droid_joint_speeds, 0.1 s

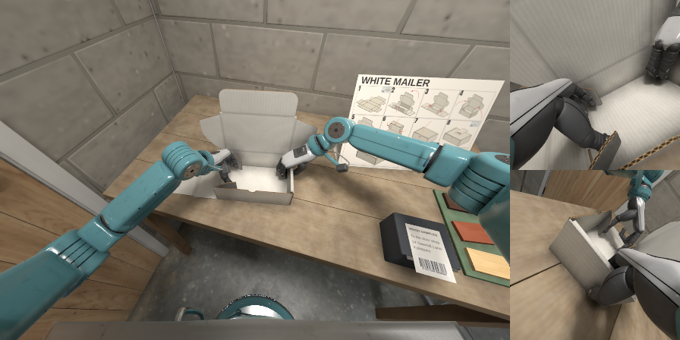R joints 77 36 -85 80 103 -53 -60, 532 -119 19, 8 0 -100, -1 100 0, 2, tips 14 40 123, 17 58 125, 3 57 124. L joints 40 25 -43 106 28 -71 50, 523 71 36, -4 -34 -94, -99 10 0, 45, tips 14 -7 125, 15 -89 126, 6 -44 73. Torso joints 273. Base. Head 0 52. Camera 157 0 521, 62 0 -78, 0 -100 0

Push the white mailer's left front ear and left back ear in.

[0.00, 0.00, 0.00, 0.00, 0.00, 0.00, 0.00, 1.00, 0.000, 0.000, 0.000, 0.000, 0.000, 0.000, 0.000, 0.000, 0.000, 0.01, -0.04, -0.02, -0.01, -0.04, -0.02, 0.02, 0.36, -0.001, 0.031, -0.003, 0.004, -0.029, -0.005, 0.000, 0.000, 0.000, 0.000, 0.000, 0.000, 0.00, 0.00, 0.00]
